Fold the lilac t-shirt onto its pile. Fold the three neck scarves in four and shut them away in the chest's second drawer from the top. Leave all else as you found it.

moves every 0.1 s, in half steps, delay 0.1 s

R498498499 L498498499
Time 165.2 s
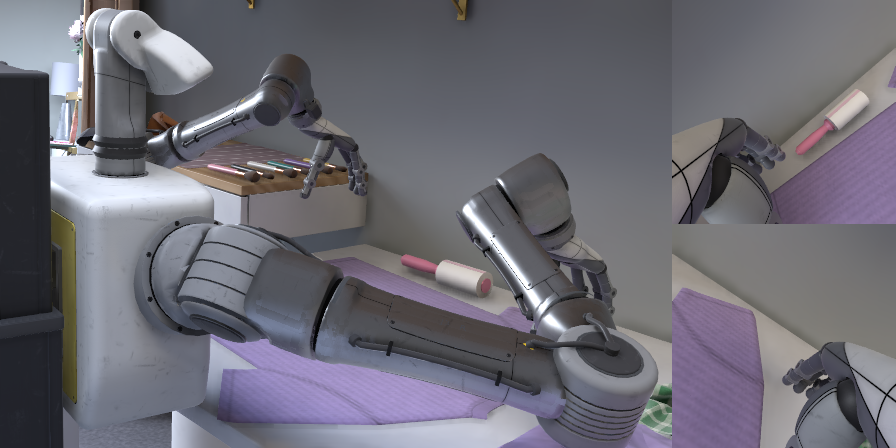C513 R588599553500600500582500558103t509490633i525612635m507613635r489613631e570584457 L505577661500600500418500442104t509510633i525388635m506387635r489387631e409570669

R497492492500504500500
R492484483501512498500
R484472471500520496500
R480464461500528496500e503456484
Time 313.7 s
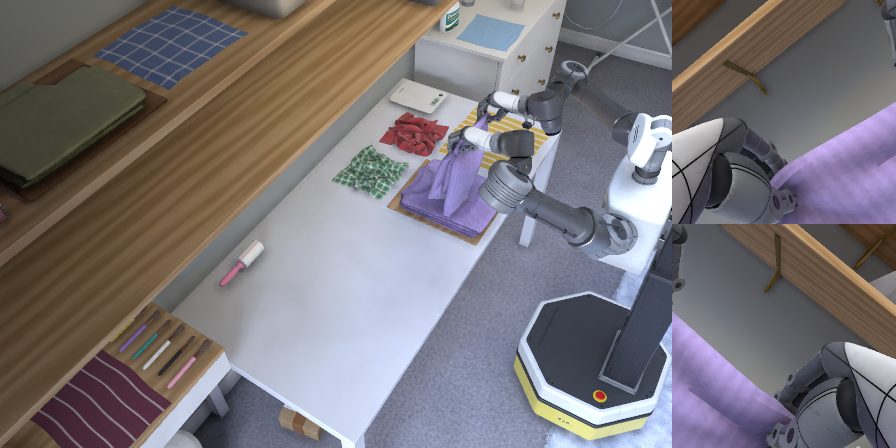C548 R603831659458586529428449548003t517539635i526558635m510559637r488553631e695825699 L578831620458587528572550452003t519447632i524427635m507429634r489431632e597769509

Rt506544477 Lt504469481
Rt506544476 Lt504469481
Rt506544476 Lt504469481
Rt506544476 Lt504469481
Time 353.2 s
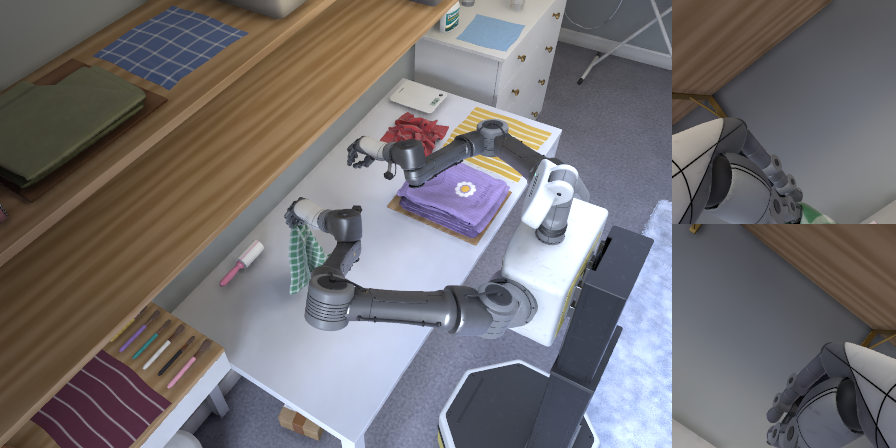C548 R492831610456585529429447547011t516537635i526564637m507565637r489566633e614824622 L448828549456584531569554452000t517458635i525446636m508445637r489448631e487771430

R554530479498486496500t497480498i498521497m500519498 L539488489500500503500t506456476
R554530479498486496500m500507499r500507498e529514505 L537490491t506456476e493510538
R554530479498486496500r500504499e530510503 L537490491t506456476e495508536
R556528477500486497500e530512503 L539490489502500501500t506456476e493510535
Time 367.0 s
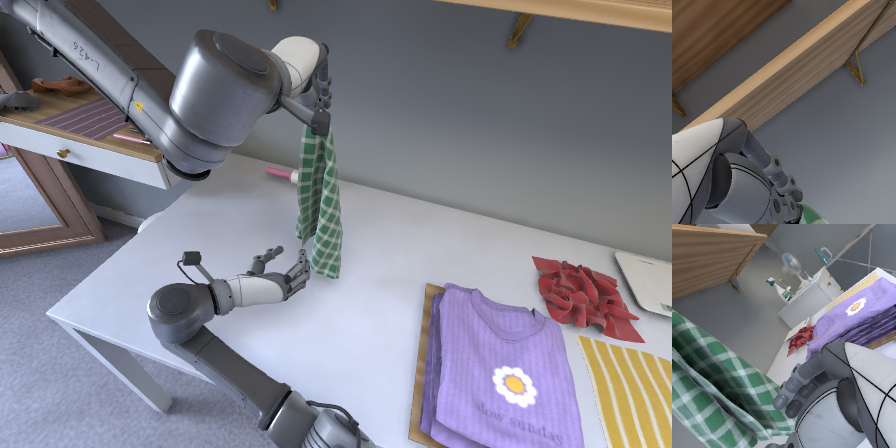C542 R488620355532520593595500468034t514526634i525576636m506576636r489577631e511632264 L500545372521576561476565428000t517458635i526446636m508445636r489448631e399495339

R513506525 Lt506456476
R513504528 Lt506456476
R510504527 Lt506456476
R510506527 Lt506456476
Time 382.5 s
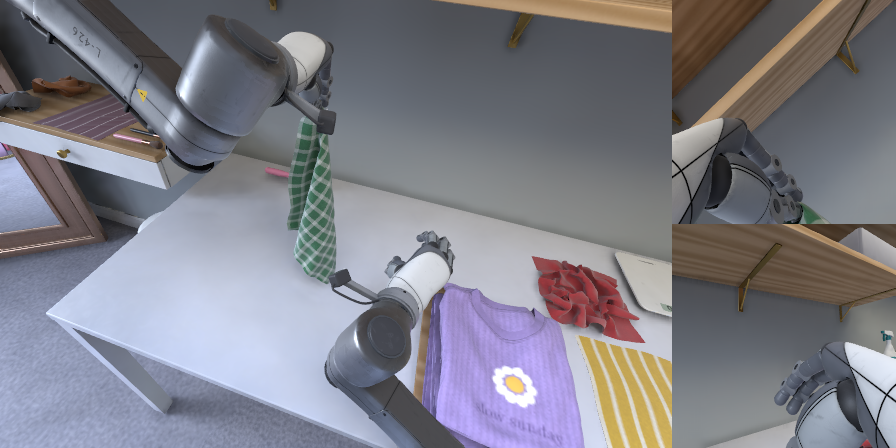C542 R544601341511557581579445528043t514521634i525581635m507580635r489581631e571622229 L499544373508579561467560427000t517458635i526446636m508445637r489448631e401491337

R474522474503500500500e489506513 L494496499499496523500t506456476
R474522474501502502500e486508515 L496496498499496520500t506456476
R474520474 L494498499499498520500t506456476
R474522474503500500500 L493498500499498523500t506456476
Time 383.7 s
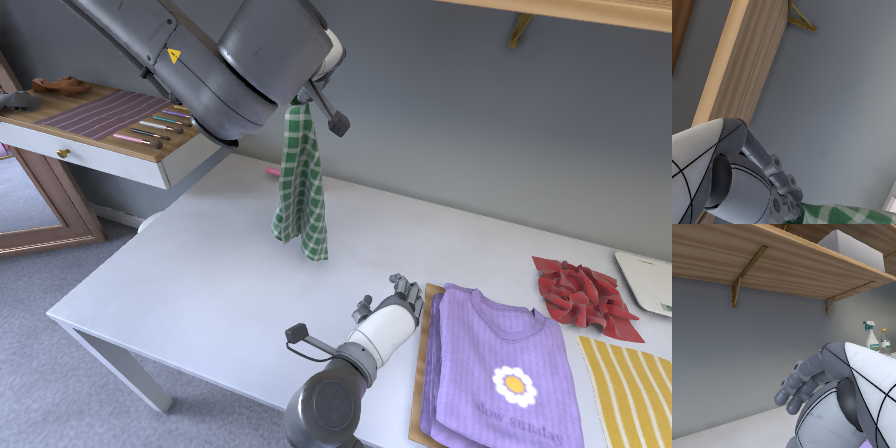C542 R532611327512555583582447523043t514521634i525581635m507580635r489581631e562629218 L494542375471574561448541425000t517457635i526446636m508445637r489448631e409481329

R495502496 Lt506456476
Lt506456476
R495502496502500499500 Lt506456475
Lt506456475
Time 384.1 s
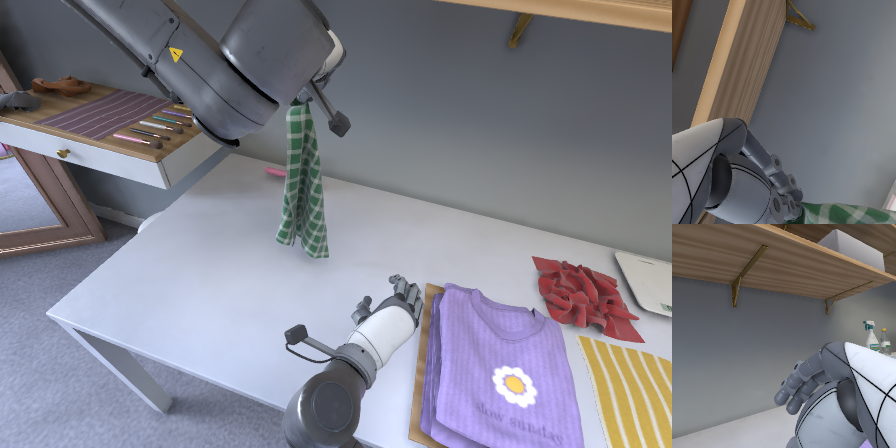C542 R532611327512555583582447523043t514521634i525581635m507580635r489581631e562629218 L494542375470574560448541425000t517457635i526446636m508445637r489448631e409481329

L497500495t506456475
Lt506456476
Lt506456476
L498502494t506456475
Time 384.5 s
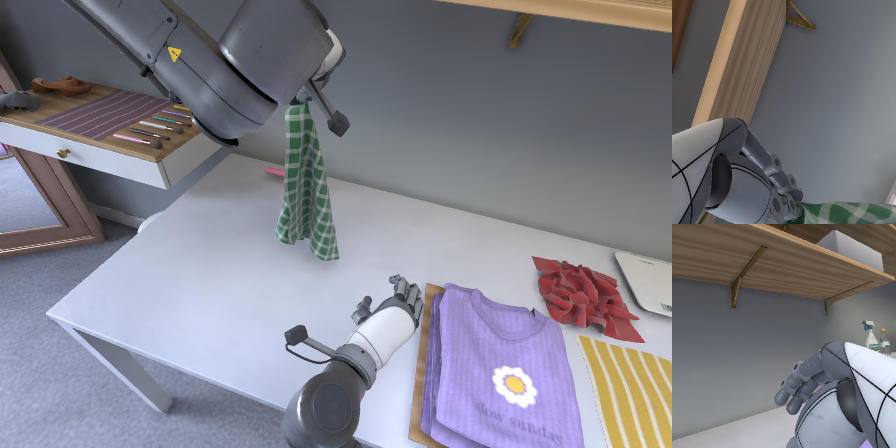C542 R532611327512554583582447523043t514521634i525581635m507580635r489581631e562629217 L494542375470574561448541425000t517457635i526446636m508445637r489448631e409481329

Lt506456475
Lt506456475
Lt506456475
Lt506456475
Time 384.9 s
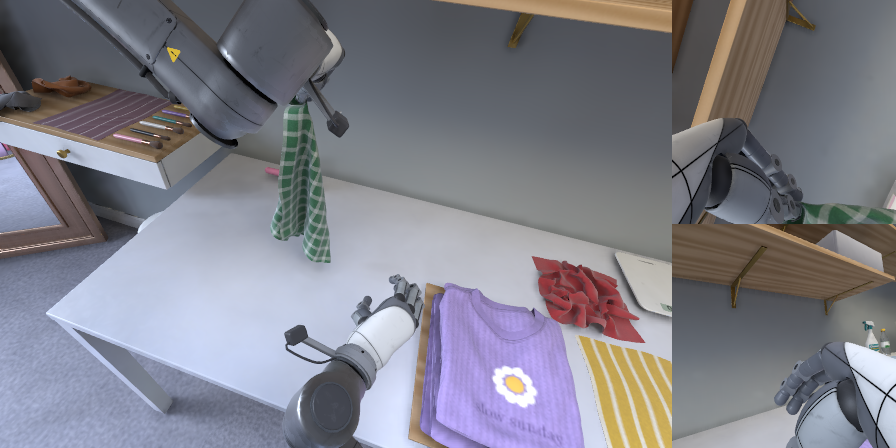C542 R532611327512554583582447523043t514521634i525581635m507580635r489581631e562629218 L494542375470574561448541425000t517457635i526446636m508445637r489448631e409481329

Lt506456475
Lt506456475
Lt506456475
Lt506456475
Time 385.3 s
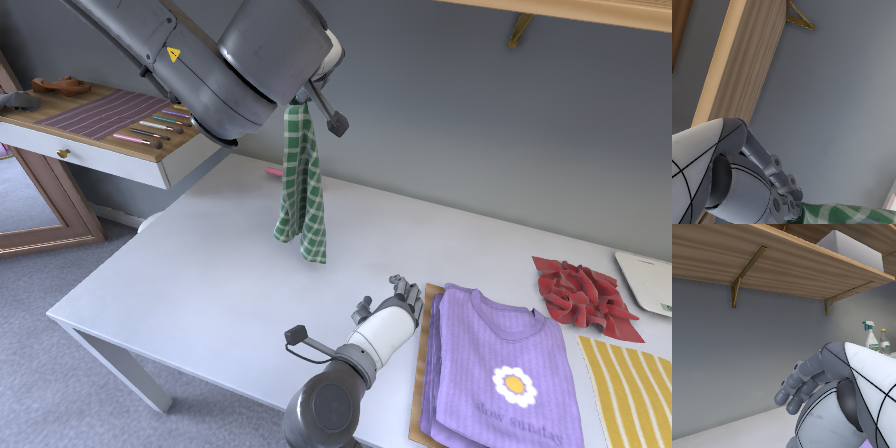C542 R532611327512554583582447523043t514521634i525581635m507580635r489581631e562629218 L494542375470574561448541425000t517457635i526446636m508445637r489448631e409481329

Lt506456475
Lt506456475
Lt506456475
Lt506456475
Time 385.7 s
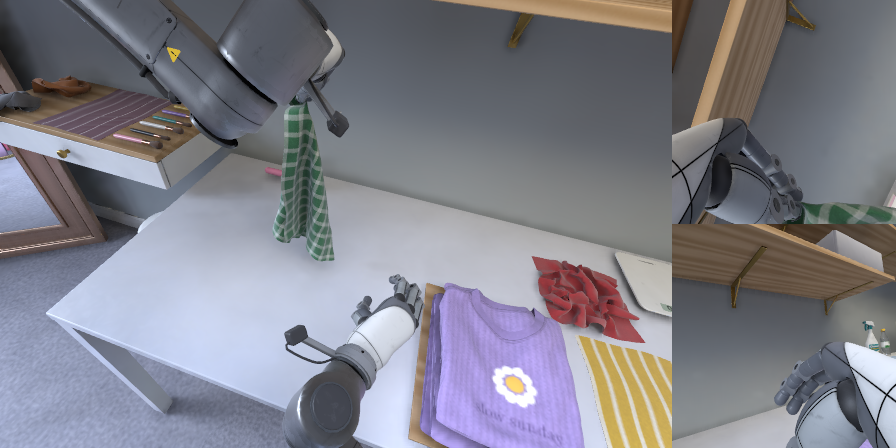C542 R532611327512554583582447523043t514521634i525581635m507580635r489581631e562629218 L494542375470574561448541425000t517457635i526446636m508445637r489448631e409481329

Lt506456475
Lt506456475
Lt506456475
Lt506456475
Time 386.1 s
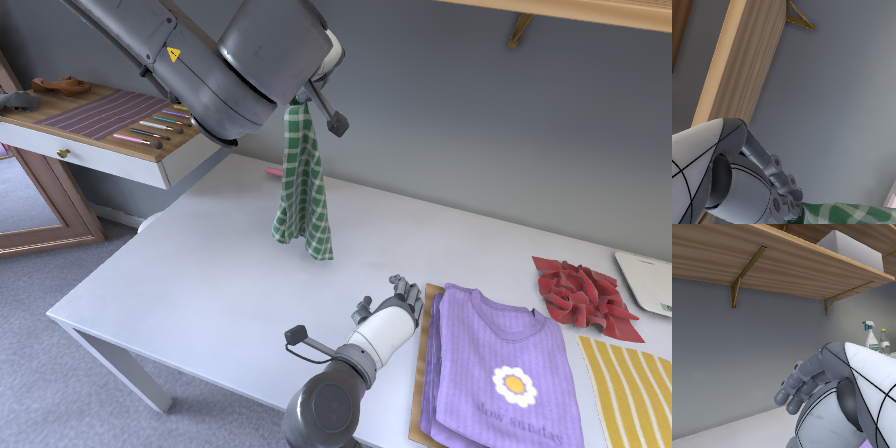C542 R532611327512554583582447523043t514521634i525581635m507580635r489581631e562629218 L494542375470574561448541425000t517457635i526446636m508445637r489448631e409481329

Lt506456475
Lt506456475
Lt506456475
Lt506456475
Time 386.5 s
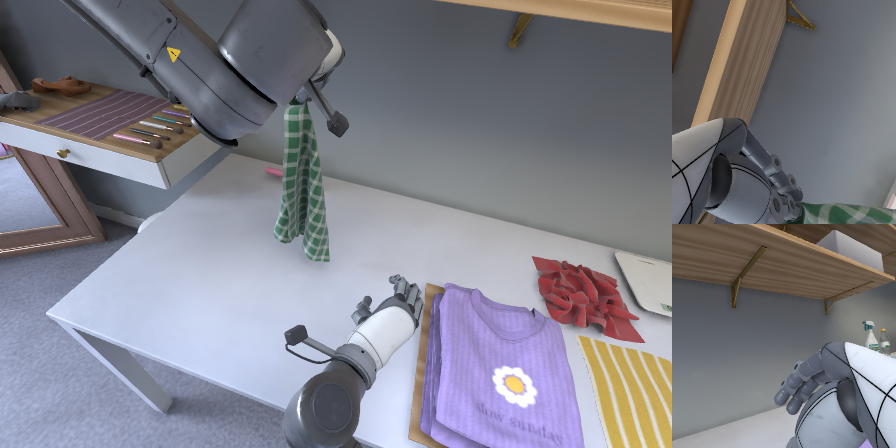C542 R532611327512554583582447523043t514521634i525581635m507580635r489581631e562629218 L494542375470574561448541425000t517457635i526446636m508445637r489448631e409481329

Lt506456475
Lt506456475
Lt506456475
Lt506456475
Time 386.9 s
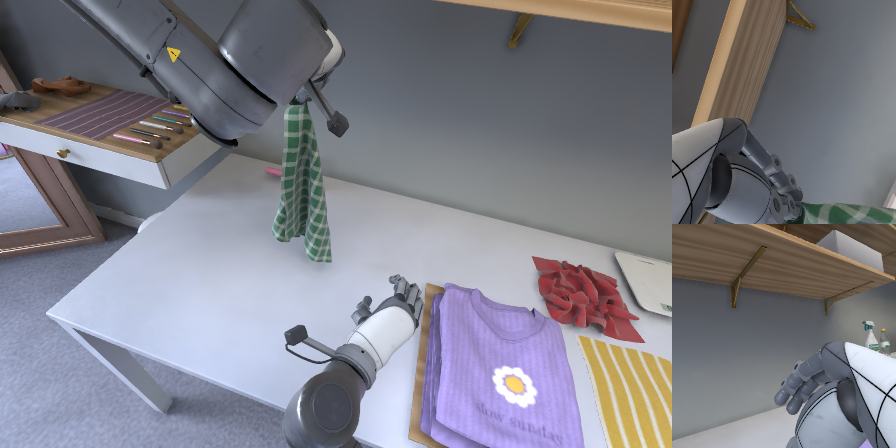C542 R532611327512554583582447523043t514521634i525581635m507580635r489581631e562629218 L494542375470574561448541425000t517457635i526446636m508445637r489448631e409481329

Lt506456475
Lt506456475
Lt506456475
Lt506456475
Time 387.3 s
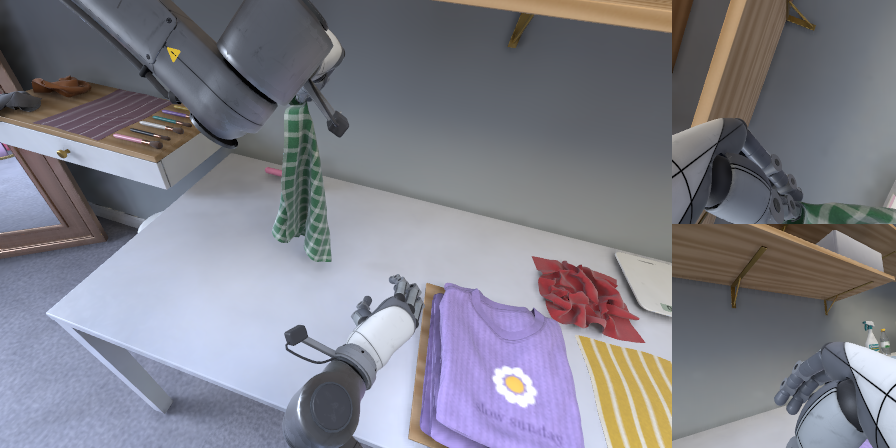C542 R532611327512554583582447523043t514521634i525581635m507580635r489581631e562629218 L494542375470574561448541425000t517457635i526446636m508445637r489448631e409481329

Lt506456475
R486504500502500503500t500503500i500497500m500497500r500496500 Lt506456475
R469506505506502508500t501505500i500496500m500495500r500495500 Lt506456475
R448510510509506513500i500496500m500495500r500495500e451526562 Lt506456475
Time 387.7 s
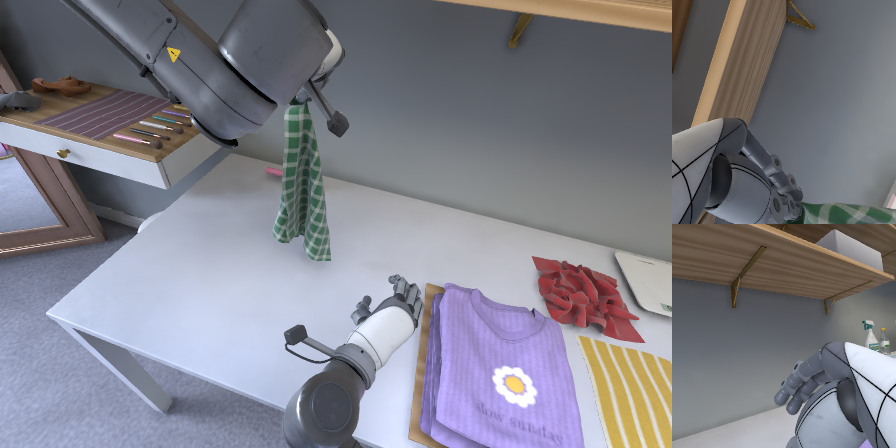C542 R532611328511554584583448522041t514522634i525580635m507580635r489580631e561630218 L494542375470574561448541425000t517457635i526446636m508445637r489448631e409481329

R428512517513510518500t500503500i500496500m500495500r500495500e429532573 Lt506456475
R417514522516510523500t500502500i500496500e412532573 Lt506456475
R413512523517510524500t500502500i500496500e409526569 Lt506456475
R413512520515510524500t500500501i500501500e410520567 Lt506456475
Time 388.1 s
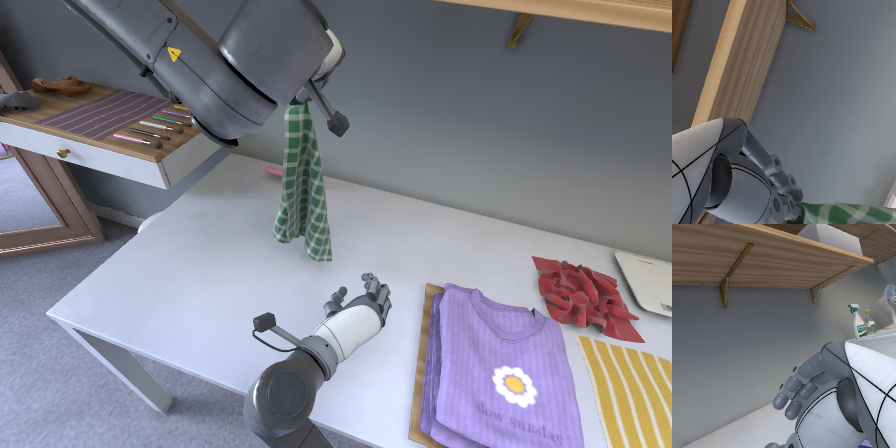C542 R518613332510547588590459512031t515526634i525574635m507573635r489573631e545638225 L494542375470574560448541425000t517457635i526446636m508445637r489448631e409481329

R416512520515508524500t500506499i500497499m500498499e414514561 Lt506456475
R416514520517508524500t500500501i500499500m500499500e413508557 Lt506456475
R416514520517510524500t500502500i499500500e415502556 Lt506456475
R417514522516510526500t501510498i499496500m500497500e416496555 Lt506456475
